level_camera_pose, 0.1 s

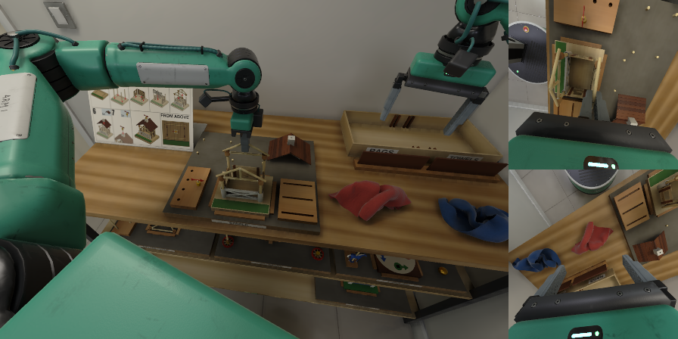R 339 259 387, 0 100 1, -90 0 44, 110. L -25 395 466, -1 100 0, 14 0 99, 6. Camera 573, 0 72 69, 100 0 0
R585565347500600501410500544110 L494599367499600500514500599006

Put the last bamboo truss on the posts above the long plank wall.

L494599367499600500514500599000
